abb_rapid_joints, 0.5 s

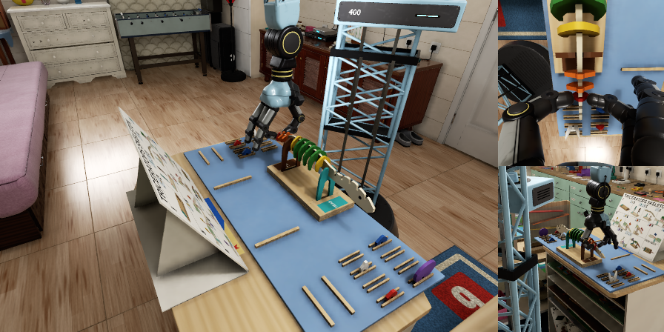R joints 31 53 6 131 10 -6 1, 475 -172 899, 7 4 -100, 79 -62 3, 20, tips 0 -24 158, 30 96 176, 0 20 160, -30 94 176. Torso joints 727. Base. Camera 1263 129 1348, -74 -38 -56, -46 89 -1
MoveAbsJ [30.9,52.6,6.4,131.3,9.8,-6.4,1.0], vmax, fine, tool0;
g_MoveTo 20.0;
Set_thumb [0.0,-23.8,158.4];
Set_index [30.3,95.9,176.2];
Set_middle [0.0,19.6,160.5];
Set_ring [-30.3,94.0,176.0];
Set_torso [726.6];
Set_base [0.0,0.0,0.0];

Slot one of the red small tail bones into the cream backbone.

MoveAbsJ [30.9,52.6,6.4,131.3,9.8,-6.5,1.0], vmax, fine, tool0;
g_MoveTo 21.7;
Set_thumb [0.0,-24.8,158.4];
Set_index [30.3,96.4,175.9];
Set_middle [0.0,20.6,160.5];
Set_ring [-30.3,94.1,175.9];
